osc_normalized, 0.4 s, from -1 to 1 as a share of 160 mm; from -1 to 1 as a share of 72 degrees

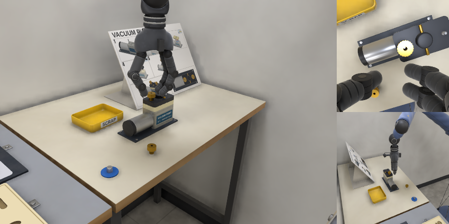R 743 -67 150, 0 1 -100, -11 -99 -1, 30, tips 0 -27 177, 15 26 178, -15 25 178. Base. Camera 71 351 444, 74 -53 -42, -56 -83 5

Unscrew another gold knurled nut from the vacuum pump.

[0.209, -0.127, 0.008, 0.000, -0.002, -0.216, 0.60, 0.000, 0.000, 0.000, 0.000, 0.000, 0.000, 0.000, 0.000, 0.000, 0.000, 0.000, 0.000]
